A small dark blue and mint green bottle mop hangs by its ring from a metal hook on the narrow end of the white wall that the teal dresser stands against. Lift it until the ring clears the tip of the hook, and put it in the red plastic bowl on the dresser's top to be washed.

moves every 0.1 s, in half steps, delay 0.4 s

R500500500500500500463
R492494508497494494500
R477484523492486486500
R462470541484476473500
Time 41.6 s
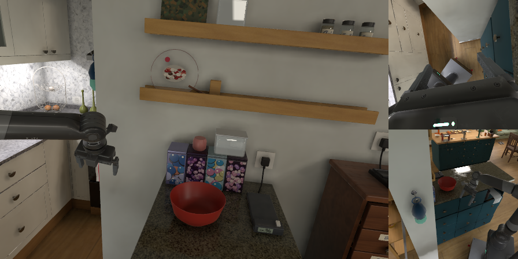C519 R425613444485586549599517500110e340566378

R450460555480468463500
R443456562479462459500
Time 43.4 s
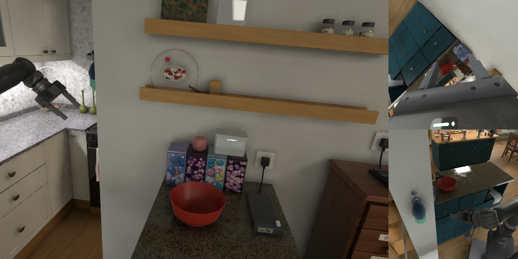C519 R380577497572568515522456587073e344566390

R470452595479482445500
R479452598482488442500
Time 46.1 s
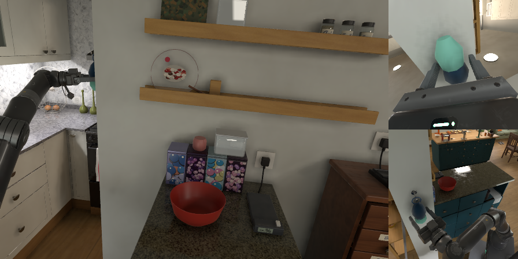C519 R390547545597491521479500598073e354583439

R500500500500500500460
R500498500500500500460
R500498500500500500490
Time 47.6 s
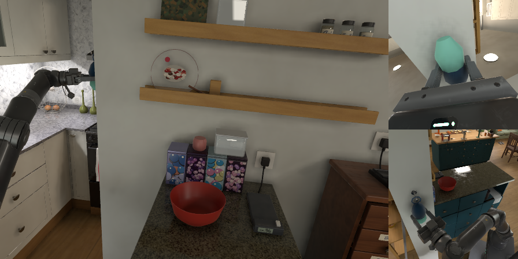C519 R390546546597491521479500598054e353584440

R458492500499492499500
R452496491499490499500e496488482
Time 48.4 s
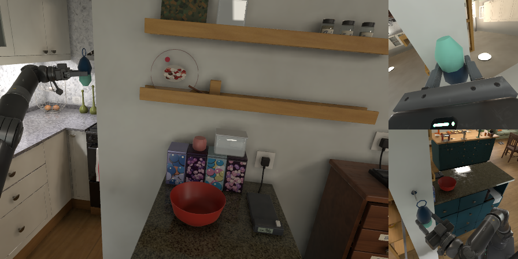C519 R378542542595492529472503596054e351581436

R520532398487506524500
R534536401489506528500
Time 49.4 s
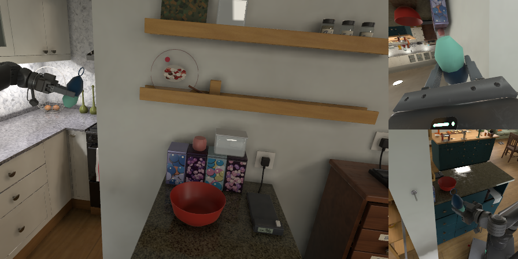C519 R389559492592532520475511596054e340566385

R586534448499504530500
R588534449497502528500
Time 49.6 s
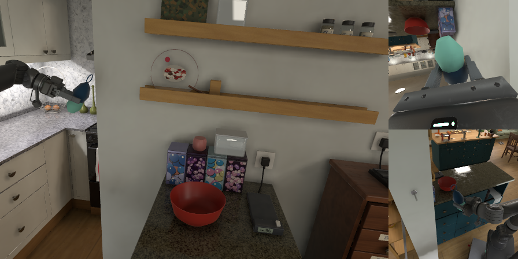C519 R400564483587547517477509597054e336566377

R589532451499502527500
R591532455500502525500
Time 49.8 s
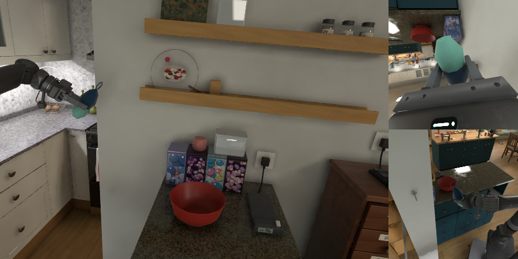C519 R406567478583554516477507597054e336566376

R591534458499500524500
R592534459497498523500
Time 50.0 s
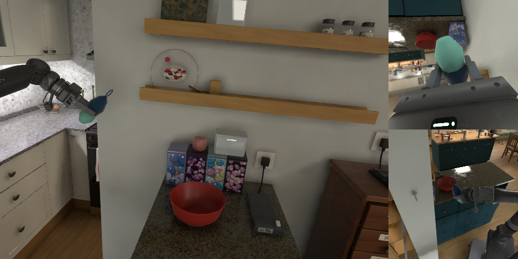C519 R418572471575565514477505597054e336566375

R591534461497498520500
R593536461499498518500
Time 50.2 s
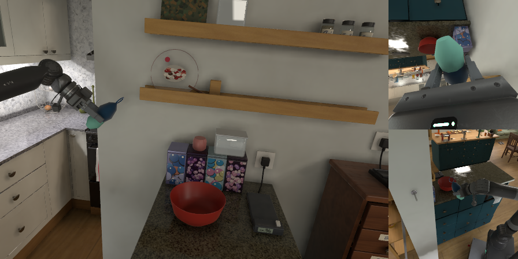C519 R427575466568572514478502597054e338566376

R592534462500496514500
R595536462500496511500
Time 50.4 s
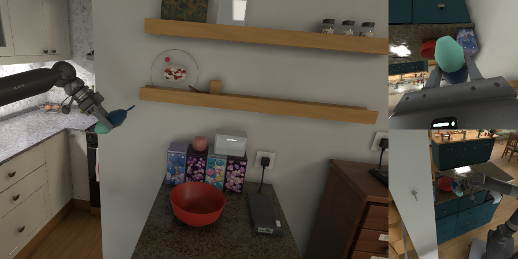C519 R435578463563576514477502597054e340566377

R593536463499494507500
R593538463497494506500
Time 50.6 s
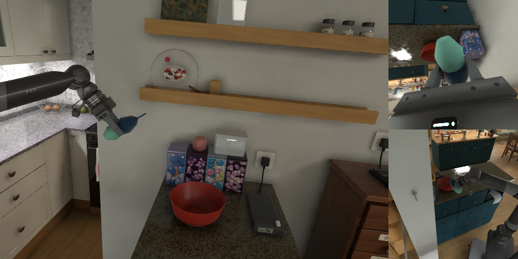C519 R447583457556582514476500597054e346565382

R592536462497494503500
R595538462497494500500
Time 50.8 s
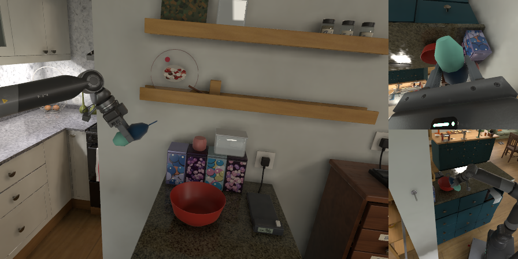C519 R454586454553584515474499597054e348565384

R595538462
R595540462500498497500
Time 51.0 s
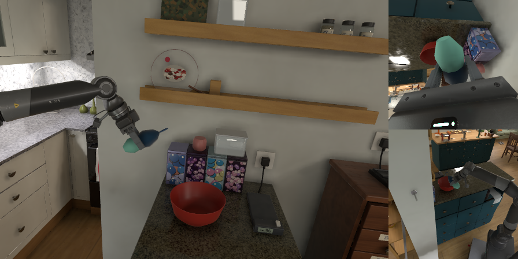C519 R465590450550585515472499596054e353566387

R593540463500498497500
R592538465
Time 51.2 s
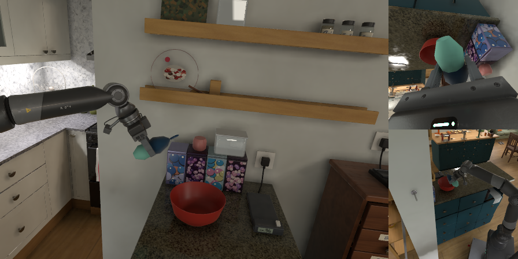C519 R475594446548586515470500595054e358567390

R575530473500500500500
R554520480
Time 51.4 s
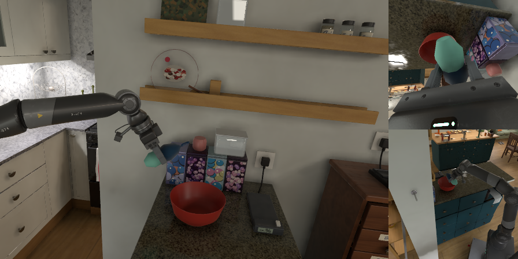C519 R487599441549586516468500595054e367569394

R527510490
hold
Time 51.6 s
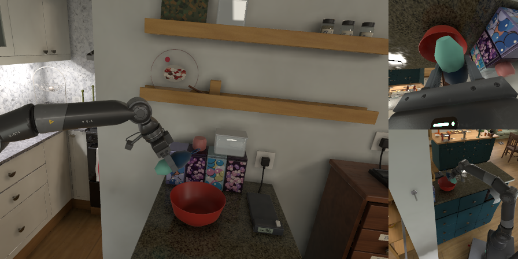C519 R495603438549586516468501595054e371569395

R499498499
hold
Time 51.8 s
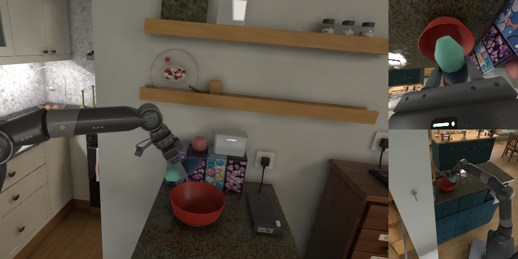C519 R503606435549586516468500595054e379572397

R500500500501500501500
hold
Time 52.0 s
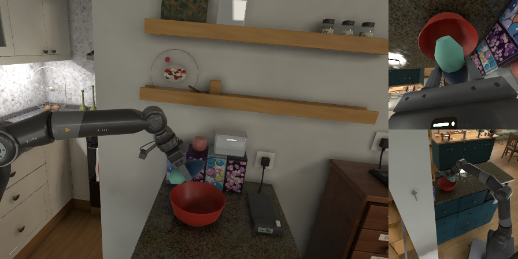C519 R504607434549586516468500595054e380573398

R506508500
R514524500500502500500
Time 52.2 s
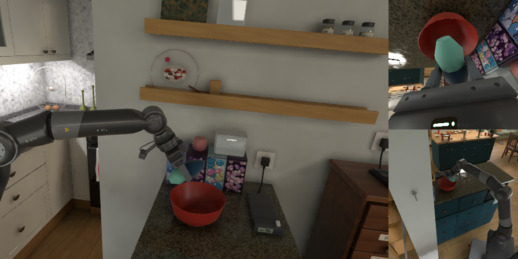C519 R504607434549586516468500595054e380573398

R525546503
R534564503500502500500
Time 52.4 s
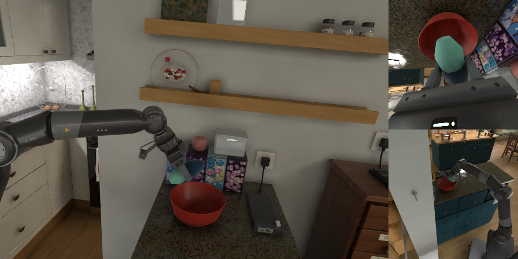C519 R504607434548586517468500595054e380573397

R535574504500502500500
R531574503500502500500
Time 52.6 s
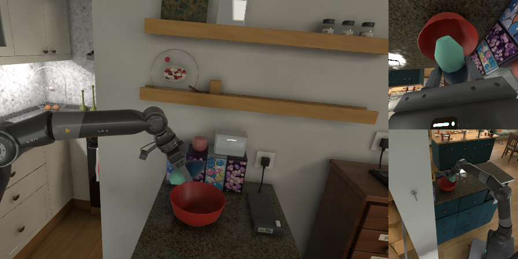C519 R505608434548586517468500595054e381573398

R524574501
R518570501
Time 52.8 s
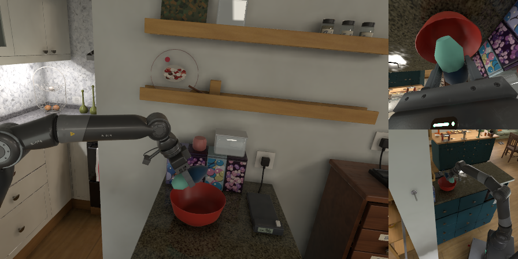C519 R508614434548586516469500595054e383574398

R513562501
R506548500
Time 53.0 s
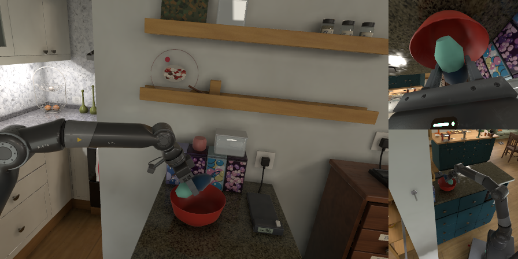C519 R512622435548586516470500595054e386575400

R501532499
R500520500
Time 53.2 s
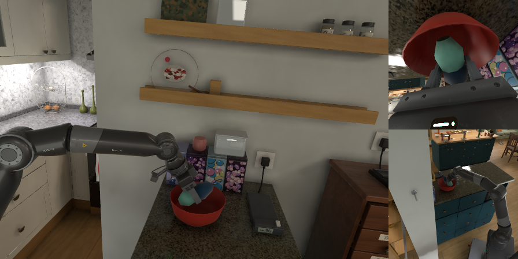C519 R515630435548586515470500595054e388577401

R500512500
hold
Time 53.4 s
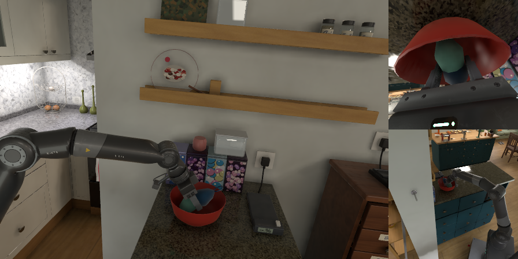C519 R516636435548586515470500595054e390577401

hold
hold
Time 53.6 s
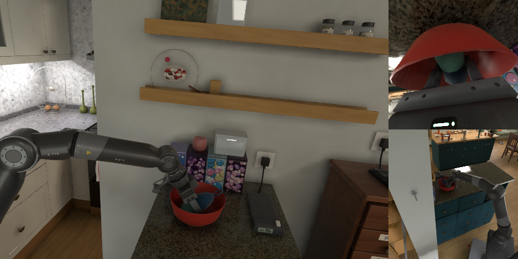C519 R516639435548586516470500595054e390578401

R500498500500500500523
hold
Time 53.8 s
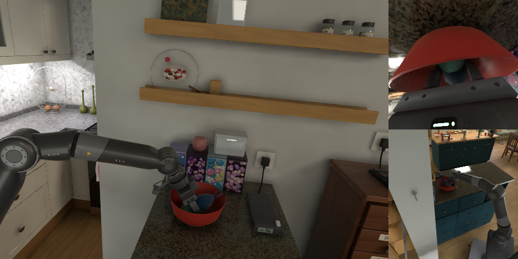C519 R516641435548586515470500595054e391578401

hold
hold
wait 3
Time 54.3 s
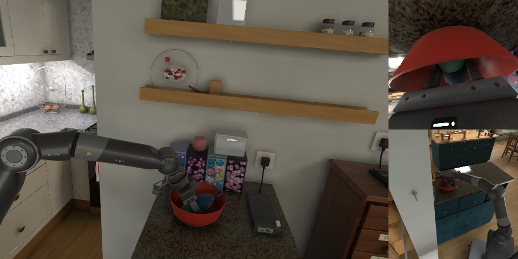C519 R516641435548586515470500595054e391578401

hold
R497494500
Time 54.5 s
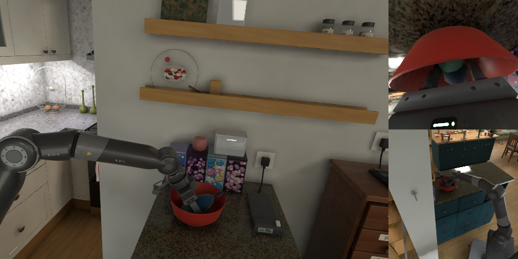C519 R516641435548586515470500595066e391578401

R496484499
R492472497
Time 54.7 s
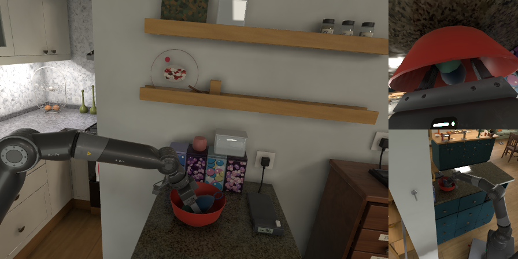C519 R516641435548586515470500595077e391578401

R487462496
R483452494
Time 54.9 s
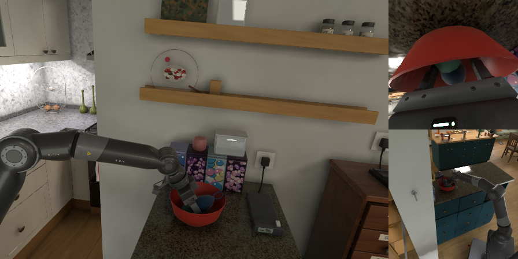C519 R516640435548586515470500595077e390578401

R482442493
R477430491
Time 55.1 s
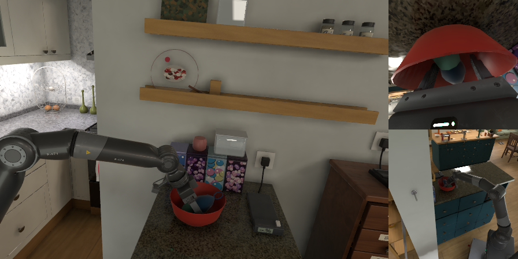C519 R515637435548586515470500595077e389577401

R472420491
R469412489
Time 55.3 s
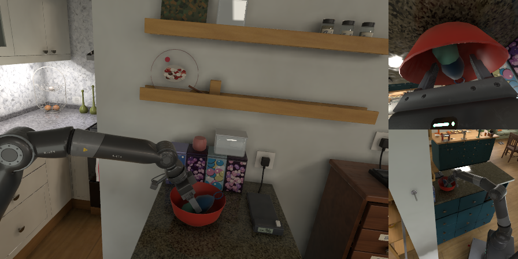C519 R514634434548586515470500595077e388577401

R469410489
R472418491
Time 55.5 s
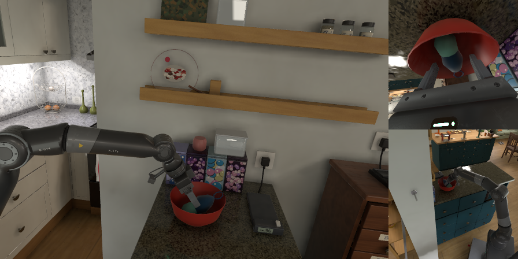C519 R512627433548586516470500595077e386575400

R477438494
R486462494
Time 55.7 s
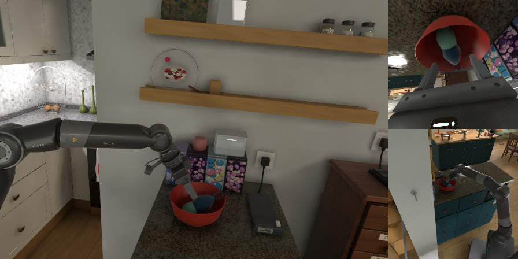C519 R508618433548586516470499595077e383574398

R494484497
hold
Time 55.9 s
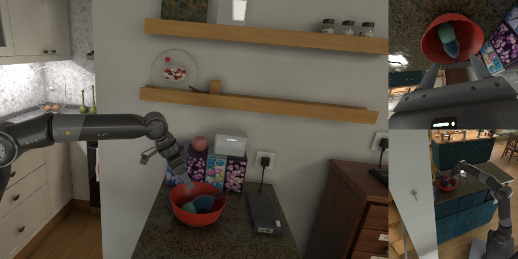C519 R504607431548586516470500595077e380573397

hold
hold
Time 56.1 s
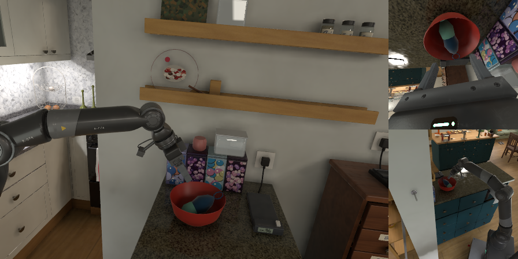C519 R503603431548586516470500595077e379572396

hold
hold
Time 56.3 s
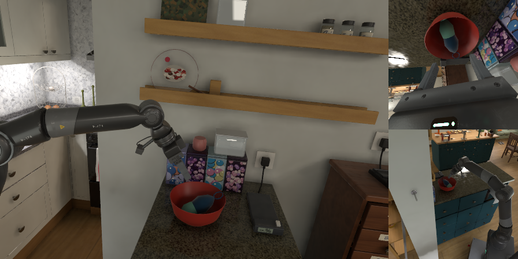C519 R502602431548586516470500595077e379572396

hold
hold
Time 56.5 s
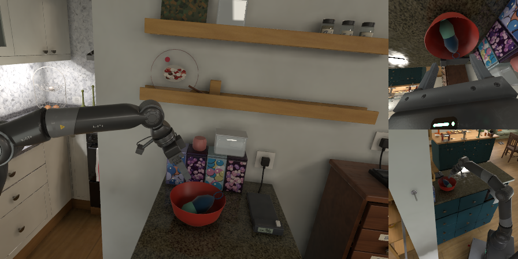C519 R503602431548586516470500595077e379572396

hold
hold
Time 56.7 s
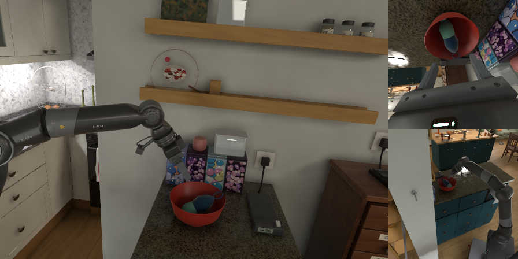C519 R503602431548586516470500595077e379572396

hold
hold
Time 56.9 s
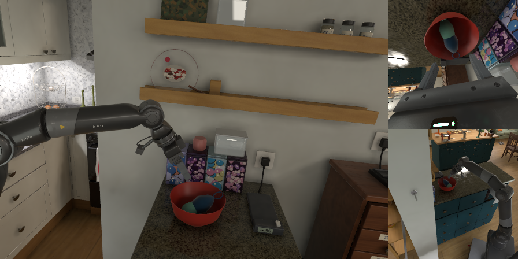C519 R503602431548586516470500595077e379572396

done
